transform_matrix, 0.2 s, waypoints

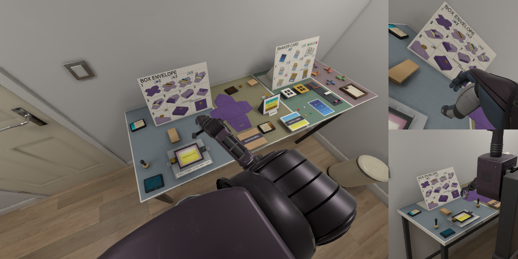R 436 -244 129, 14 -1 -99, 97 -22 14, 40, tips 13 13 104, 20 65 105, 6 66 105, -8 34 55, -18 33 50. Base. Head -29 57. Camera 111 -36 709, 47 -26 -84, -48 -88 0
matrix: 0.216 0.966 0.142 0.436 0.976 -0.217 -0.006 -0.244 0.025 0.140 -0.990 0.129; gripper: 0.040; thumb: 0.013 0.013 0.104; index: 0.020 0.065 0.105; middle: 0.006 0.066 0.105; ring: -0.008 0.034 0.055; little: -0.018 0.033 0.050
base: 0.000 0.000 0.000
head: -0.497 1.000

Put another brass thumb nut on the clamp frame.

matrix: 0.223 0.956 0.188 0.452 0.974 -0.225 -0.012 -0.293 0.031 0.186 -0.982 0.140; little: -0.018 0.033 0.049
